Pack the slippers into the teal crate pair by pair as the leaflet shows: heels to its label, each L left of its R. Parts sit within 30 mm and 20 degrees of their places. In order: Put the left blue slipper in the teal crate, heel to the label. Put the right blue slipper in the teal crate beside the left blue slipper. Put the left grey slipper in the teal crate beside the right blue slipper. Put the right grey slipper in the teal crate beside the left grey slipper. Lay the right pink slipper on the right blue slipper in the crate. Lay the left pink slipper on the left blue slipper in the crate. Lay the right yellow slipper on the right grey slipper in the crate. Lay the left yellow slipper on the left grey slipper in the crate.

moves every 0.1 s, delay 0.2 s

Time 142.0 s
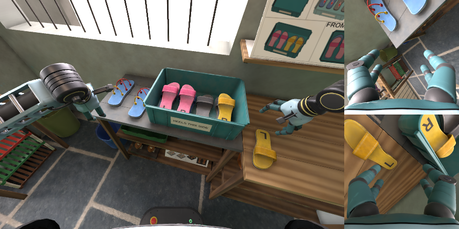C550 R601602329499593537463465586085t518450631i519551631m481550631r481450631e624546236 L421587340470581551540559430090t519553631i519447631m481448631r481553631e378561268 E500550

R517528466483531524500e499500487
R516529466481530523500e499498492
R514527469482525519500
R512523474485519515500
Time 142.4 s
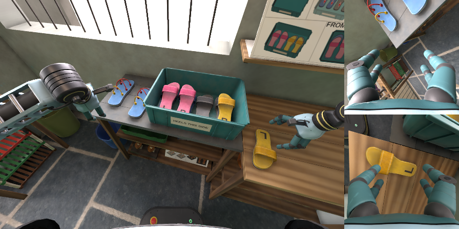C550 R607611318481595525510476597085t518450631i519551631m481550631r481450631e624544229 L421587340470581551540559430090t519553631i519447631m481448631r481553631e378561268 E500550

R507514484491512509500
R503507492
R500501497
hold
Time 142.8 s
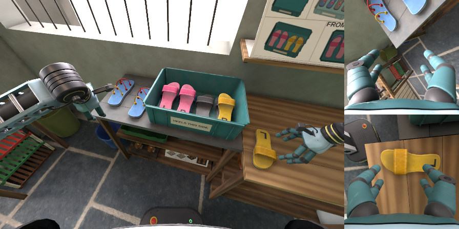C550 R611619308467593514537499593085t518450631i519551631m481550631r481450631e624543228 L421587340470581551540559430090t519553631i519447631m481448631r481553631e378561268 E500550

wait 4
R499500500
hold
hold
R499499499
